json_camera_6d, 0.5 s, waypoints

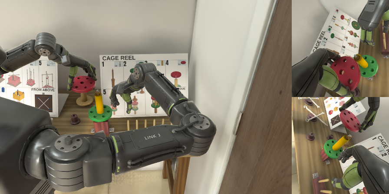R -95 40 1028, -1 80 60, -76 -40 51, 52, tips 15 13 124, 23 81 125, 6 81 125, -10 40 66, -21 39 60. L -258 -59 1051, -1 80 60, -75 39 -53, 96, tips 16 12 123, 21 -103 125, 4 -101 126, -12 -95 122, -28 -96 107. Base. Camera 836, 1 -80 -60
{"right": {"position": [-0.095, 0.040, 1.028], "rotation": [-0.645, 0.452, -0.616, -0.764, -0.396, 0.510], "gripper": 0.052, "thumb": [0.015, 0.013, 0.124], "index": [0.023, 0.081, 0.125], "middle": [0.006, 0.081, 0.125], "ring": [-0.010, 0.040, 0.066], "little": [-0.021, 0.039, 0.060]}, "left": {"position": [-0.258, -0.059, 1.051], "rotation": [0.657, 0.457, -0.600, -0.754, 0.391, -0.528], "gripper": 0.096, "thumb": [0.016, 0.012, 0.123], "index": [0.021, -0.103, 0.125], "middle": [0.004, -0.101, 0.126], "ring": [-0.012, -0.095, 0.122], "little": [-0.028, -0.096, 0.107]}, "base": [0.000, 0.000, 0.000]}

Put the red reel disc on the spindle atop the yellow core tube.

{"right": {"position": [-0.071, 0.073, 1.035], "rotation": [-0.599, 0.471, -0.648, -0.801, -0.366, 0.474], "gripper": 0.052, "thumb": [0.015, 0.014, 0.124], "index": [0.023, 0.081, 0.125], "middle": [0.006, 0.081, 0.125], "ring": [-0.010, 0.040, 0.066], "little": [-0.021, 0.039, 0.060]}, "left": {"position": [-0.258, -0.059, 1.051], "rotation": [0.657, 0.456, -0.600, -0.754, 0.391, -0.528], "gripper": 0.084, "thumb": [0.017, -0.042, 0.124], "index": [0.020, -0.077, 0.129], "middle": [0.004, -0.085, 0.125], "ring": [-0.012, -0.089, 0.122], "little": [-0.028, -0.096, 0.107]}, "base": [0.000, 0.000, 0.000]}
